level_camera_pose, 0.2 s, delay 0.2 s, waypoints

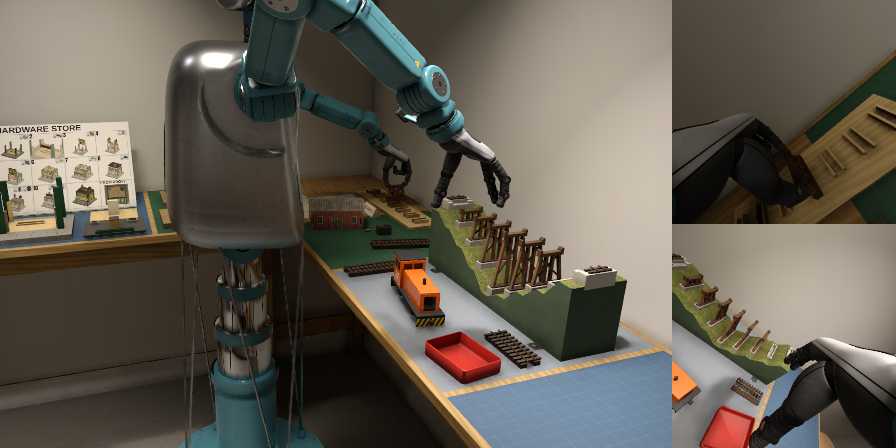R 241 300 1035, 0 100 0, 97 0 24, 96, tips 15 -12 123, 21 106 124, 4 106 125. L 212 509 1950, 0 100 0, -92 0 -38, 36, tips 15 -12 124, 15 -82 125, 6 -44 69. Base. Camera 608, 1 32 95, 100 -2 0
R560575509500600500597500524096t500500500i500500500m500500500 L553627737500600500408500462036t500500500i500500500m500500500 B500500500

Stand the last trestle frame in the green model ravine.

L562606710499600499420499440022t500486499i501514499m500500495
